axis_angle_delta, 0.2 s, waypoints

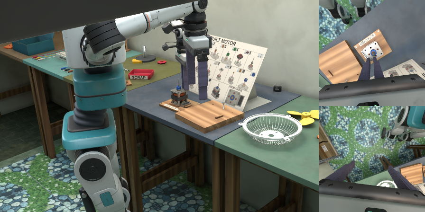R 331 -386 319, 0 0 -100, 0 100 0, 128. L 425 214 96, 0 0 -100, -10 99 0, 12. Base. Camera 46 -1541 771, 13 91 -39, 98 -17 -6

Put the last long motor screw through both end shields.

right position: 0.0 0.0 -0.1
left position: 0.0 0.0 0.1; rotation: 0.00 0.00 1.00 27.2
base: 0.0 0.0 0.0
